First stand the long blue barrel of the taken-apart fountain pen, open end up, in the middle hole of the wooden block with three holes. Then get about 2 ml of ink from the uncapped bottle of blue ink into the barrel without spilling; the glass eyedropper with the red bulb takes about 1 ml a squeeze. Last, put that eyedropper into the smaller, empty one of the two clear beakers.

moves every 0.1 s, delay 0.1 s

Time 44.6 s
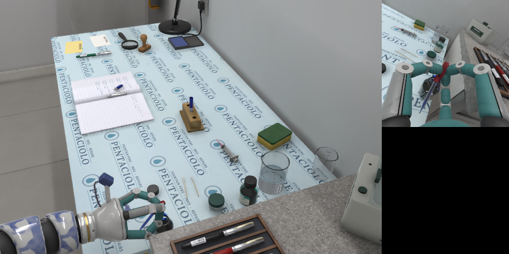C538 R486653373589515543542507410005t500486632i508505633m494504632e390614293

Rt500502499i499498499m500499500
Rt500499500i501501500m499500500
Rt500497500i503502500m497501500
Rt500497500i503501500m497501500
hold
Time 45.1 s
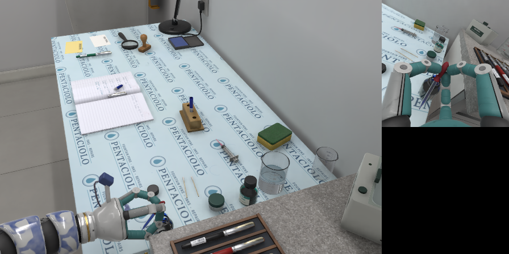C538 R486653373589515543542507410011t500482632i510507633m491506632e390614293

hold
Ri501500500
hold
Rt500501499
hold
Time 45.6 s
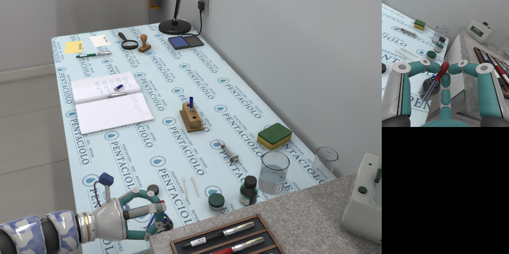C538 R486653373589515543542507410013t500482632i511508633m490507632e390614293

Ri501499499
Rm500499499
hold
Ri500499500
hold
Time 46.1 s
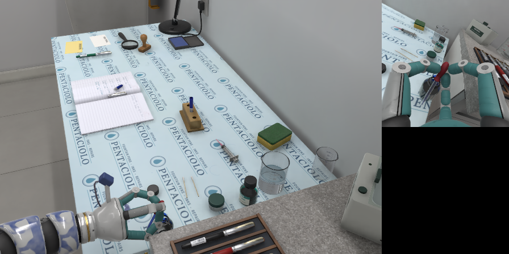C538 R486653373589515543542507410013t500482632i512507632m491506631e390614293

hold
Rt500500501i496497500m498500501
hold
Ri496497500
hold
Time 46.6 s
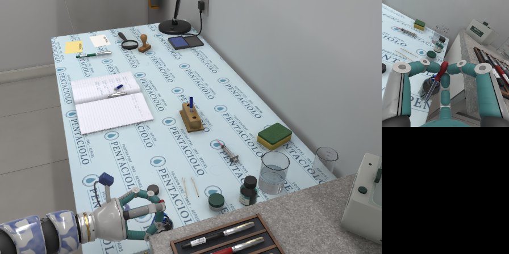C538 R486653373589515543542507410012t500481633i509506633m489506632e390614293

Rt500502499i499499498m501499499
hold
Rm501500500
hold
R500497501
